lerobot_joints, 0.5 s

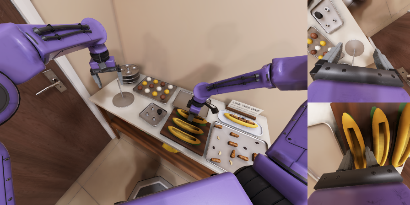R joints 155 33 2 119 -35 -51 -9, 429 -322 59, -1 0 -100, -73 68 0, 39. L joints 143 -6 18 63 23 -97 48, 581 99 271, 0 0 -100, 0 100 0, 94. Torso joints 677. Base. Camera 127 -17 591, 65 -15 -74, -22 -98 0
{"right_j1.pos": 154.8, "right_j2.pos": 33.5, "right_j3.pos": 1.6, "right_j4.pos": 119.4, "right_j5.pos": -34.7, "right_j6.pos": -50.6, "right_j7.pos": -8.7, "right_grip.pos": 41, "left_j1.pos": 143.3, "left_j2.pos": -6.3, "left_j3.pos": 17.9, "left_j4.pos": 62.8, "left_j5.pos": 23.5, "left_j6.pos": -96.6, "left_j7.pos": 48.3, "left_grip.pos": 100, "t1.pos": 676.6, "forward.pos": 0.0, "left.pos": 0.0, "turn_left.pos": 0.0}

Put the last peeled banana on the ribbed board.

{"right_j1.pos": 152.5, "right_j2.pos": 33.4, "right_j3.pos": 1.2, "right_j4.pos": 119.4, "right_j5.pos": -36.9, "right_j6.pos": -47.1, "right_j7.pos": -8.7, "right_grip.pos": 57, "left_j1.pos": 143.4, "left_j2.pos": -6.3, "left_j3.pos": 17.9, "left_j4.pos": 62.8, "left_j5.pos": 23.5, "left_j6.pos": -96.5, "left_j7.pos": 48.3, "left_grip.pos": 100, "t1.pos": 676.7, "forward.pos": 0.1, "left.pos": 0.0, "turn_left.pos": 0.0}
